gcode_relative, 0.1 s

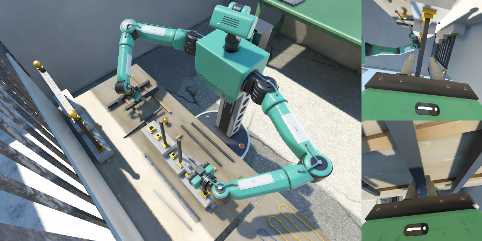R 440 -344 38, -49 0 -87, 1 -100 0, 20. L 568 241 220, -1 -96 -26, 100 -1 0, 36. Base. Camera 805 517 1121, -34 -43 -84, -76 65 -3

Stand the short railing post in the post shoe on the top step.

T1 G91 G1 X2.9 Y7.3 Z13.9 A0.1 B-1.6 C0.0 S0.0
